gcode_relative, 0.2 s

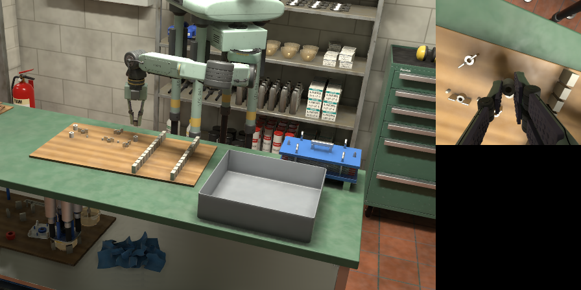R 173 -434 86, 0 0 -100, 39 92 0, 16. Base. Camera 1988 -1041 870, -80 43 -42, 45 89 7

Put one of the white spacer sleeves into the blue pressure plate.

G91 G1 X38.6 Y18.7 Z28.6 A0.1 B-0.1 C7.6 S11.6
